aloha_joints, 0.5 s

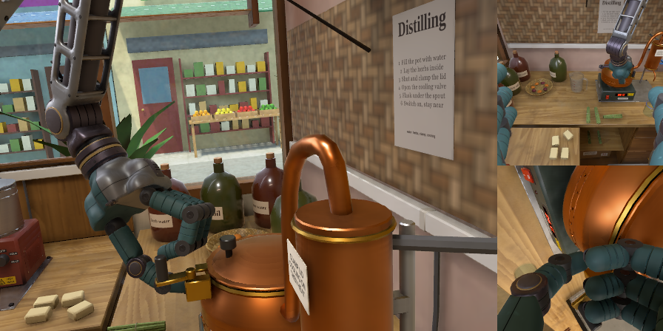R joints 42 20 26 143 -72 66 152, 258 -481 238, -37 -46 -81, -13 -83 54, 0, tips 0 -1 232, 37 18 174, 0 18 173, -37 18 174. L joints 18 15 -1 109 53 86 -38, 556 110 613, -1 -98 -21, -100 1 0, 202, tips 0 120 232, 37 -117 234, 0 -117 234, -37 -117 234. Torso joints 243. Camera -389 -523 556, 97 -14 -20, -16 -98 -8
[0.321, 0.257, -0.013, 1.904, 0.925, 1.510, -0.667, 1.00, 0.000, 0.120, 0.232, 0.037, -0.117, 0.234, 0.000, -0.117, 0.234, -0.037, -0.117, 0.234, 0.738, 0.344, 0.454, 2.498, -1.253, 1.153, 2.651, 0.00, 0.000, -0.001, 0.232, 0.037, 0.018, 0.174, 0.000, 0.018, 0.173, -0.037, 0.018, 0.174, 0.243]

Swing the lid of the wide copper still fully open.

[0.321, 0.259, -0.012, 1.902, 0.925, 1.511, -0.666, 1.00, 0.000, 0.120, 0.232, 0.037, -0.117, 0.234, 0.000, -0.117, 0.234, -0.037, -0.117, 0.234, 0.759, 0.316, 0.436, 2.506, -1.285, 1.134, 2.615, 0.00, 0.000, 0.000, 0.232, 0.037, 0.018, 0.174, 0.000, 0.017, 0.173, -0.037, 0.018, 0.174, 0.243]
